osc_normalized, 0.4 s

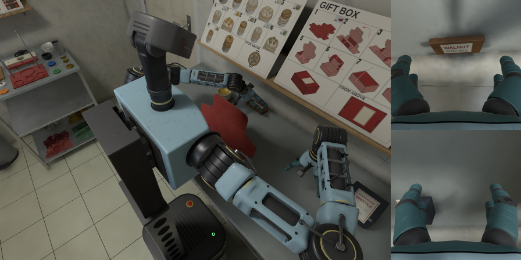R 372 -347 971, 0 0 -100, 0 100 0, 112, tips 19 -66 131, 19 66 131, -19 66 131, -19 -67 131. L 632 124 874, 63 -10 -77, 15 99 -1, 112, tips 19 79 123, 19 -80 123, -19 -80 123, -19 80 123. Base. Camera -146 -463 1703, 36 56 -75, 80 -60 -6

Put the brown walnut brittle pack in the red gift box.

[0.000, 0.000, 0.000, 0.000, 0.000, 0.000, -1.00, 0.000, 0.000, 0.000, 0.000, 0.000, 0.000, 0.000, 0.000, 0.000, 0.000, 0.000, 0.000, 0.169, -0.010, -0.193, 0.010, 0.061, 0.117, -1.00, 0.000, -0.029, 0.019, 0.000, 0.052, 0.034, 0.000, 0.062, 0.037, 0.000, -0.054, 0.028, 0.000, 0.000, 0.000]
